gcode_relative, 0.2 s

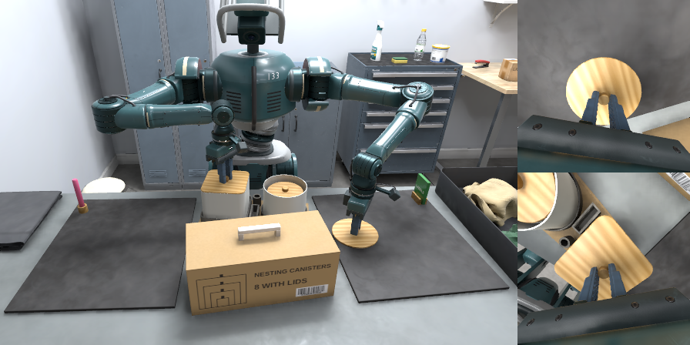R 294 -92 136, 0 0 -100, 78 -62 0, 19. L 427 289 34, 0 0 -100, 86 -51 0, 19. Base. Camera 1255 -32 696, -87 4 -49, 4 100 0

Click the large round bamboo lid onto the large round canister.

T1 G91 G1 X0.0 Y0.0 Z0.0 A0.0 B0.0 C0.0 S9.4
T2 G91 G1 X0.0 Y0.0 Z0.0 A0.0 B0.0 C0.0 S9.6
